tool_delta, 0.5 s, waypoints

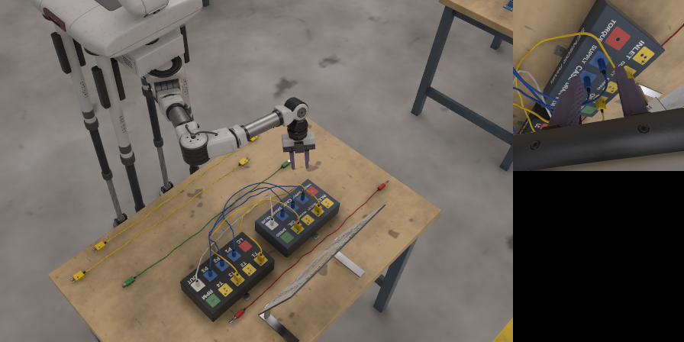R 173 1470 1244, 12 95 -29, 99 -11 5, 38. Base. Camera 1649, 1 77 64, 100 -1 0

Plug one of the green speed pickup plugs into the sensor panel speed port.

R545469484477574512499 B500500500
